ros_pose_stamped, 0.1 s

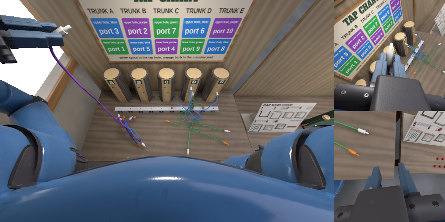R 212 -550 1096, 50 -22 -84, 20 -91 36, 36. L 362 254 1598, 63 -66 -40, -77 -47 -43, 15. Base. Head 0 62. Camera 95 0 1738, 47 0 -88, 0 -100 0
right_pose: {position: {x: 0.2119, y: -0.5498, z: 1.0957}, orientation: {x: 0.948, y: 0.146, z: 0.241, w: 0.151}}
right_gripper: {position: 0.0363}
left_pose: {position: {x: 0.3625, y: 0.2540, z: 1.5976}, orientation: {x: 0.667, y: -0.506, z: 0.540, w: 0.088}}
left_gripper: {position: 0.0146}
base: {forward: 0.0000, left: 0.0000, turn_left: 0.000}
head: {pan: 0.000, tilt: 1.081}

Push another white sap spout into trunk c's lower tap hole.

right_pose: {position: {x: 0.2118, y: -0.5499, z: 1.0957}, orientation: {x: 0.948, y: 0.146, z: 0.241, w: 0.151}}
left_pose: {position: {x: 0.3624, y: 0.2541, z: 1.5978}, orientation: {x: 0.667, y: -0.506, z: 0.539, w: 0.088}}
left_gripper: {position: 0.0005}
base: {forward: -0.0001, left: 0.0000, turn_left: 0.000}
